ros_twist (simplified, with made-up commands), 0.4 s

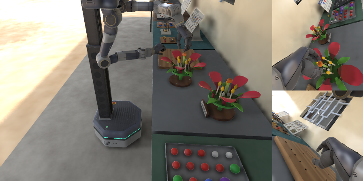R 426 75 935, 59 49 -64, 47 43 77, 15, tips 15 26 125, 15 68 125, 7 43 74, -10 40 66, -22 39 59. L 525 -233 1089, 0 0 -100, -67 75 0, 30, tips 14 -24 124, 24 -70 125, 6 -70 126, -10 -40 66, -21 -39 59. Base. Camera 318 -1313 1519, -7 81 -58, 100 8 -2

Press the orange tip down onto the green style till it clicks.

right_twist: {linear: {x: 0.000, y: 0.000, z: 0.000}, angular: {x: 0.00, y: 0.00, z: 0.00}}
right_gripper: {position: 0.015}
right_thumb: {thumb_x: 0.000, thumb_y: 0.000, thumb_z: 0.000}
right_index: {index_x: 0.000, index_y: 0.000, index_z: 0.000}
right_middle: {middle_x: 0.000, middle_y: 0.000, middle_z: 0.000}
right_ring: {ring_x: 0.000, ring_y: 0.000, ring_z: 0.000}
right_little: {little_x: 0.000, little_y: 0.000, little_z: 0.000}
left_twist: {linear: {x: 0.000, y: -0.001, z: -0.004}, angular: {x: 0.00, y: 0.00, z: 0.00}}
left_gripper: {position: 0.031}
left_thumb: {thumb_x: 0.042, thumb_y: -0.023, thumb_z: -0.004}
left_index: {index_x: 0.003, index_y: -0.035, index_z: 0.001}
left_middle: {middle_x: 0.000, middle_y: -0.015, middle_z: 0.004}
left_ring: {ring_x: 0.000, ring_y: -0.001, ring_z: 0.006}
left_little: {little_x: 0.000, little_y: 0.000, little_z: 0.000}
cmd_vel: {linear: {x: 0.000, y: 0.000}, angular: {z: 0.000}}
